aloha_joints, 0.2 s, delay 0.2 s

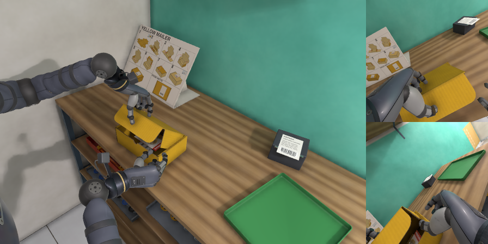R joints 23 14 -67 111 -51 -78 157, 522 28 935, 81 56 -15, 57 -82 0, 16, tips 15 25 124, 15 69 125, 6 43 74, -10 40 66, -22 39 59. L joints 56 41 -46 109 50 -91 61, 564 172 976, -9 -22 -97, -98 -14 12, 41, tips 15 -8 124, 15 -84 126, 6 -44 71, -10 -40 63, -21 -39 57. Torso joints 677. Base. Camera 189 -424 1501, 55 57 -61, 75 -66 6
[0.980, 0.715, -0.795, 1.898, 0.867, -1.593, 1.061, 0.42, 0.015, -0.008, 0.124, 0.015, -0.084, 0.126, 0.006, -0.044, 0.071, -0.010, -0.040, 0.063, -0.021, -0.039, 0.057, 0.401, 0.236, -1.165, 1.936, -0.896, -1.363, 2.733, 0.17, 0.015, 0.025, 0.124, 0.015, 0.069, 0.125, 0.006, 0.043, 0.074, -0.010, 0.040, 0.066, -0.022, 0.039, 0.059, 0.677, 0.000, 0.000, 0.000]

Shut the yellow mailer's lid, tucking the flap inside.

[0.880, 0.772, -0.821, 2.035, 0.635, -1.449, 1.122, 0.28, 0.015, -0.019, 0.124, 0.015, -0.076, 0.125, 0.006, -0.044, 0.071, -0.010, -0.040, 0.063, -0.021, -0.039, 0.058, 0.402, 0.236, -1.164, 1.934, -0.895, -1.362, 2.733, 0.17, 0.015, 0.025, 0.124, 0.015, 0.068, 0.125, 0.006, 0.043, 0.074, -0.010, 0.040, 0.065, -0.021, 0.039, 0.059, 0.677, 0.000, 0.000, 0.000]
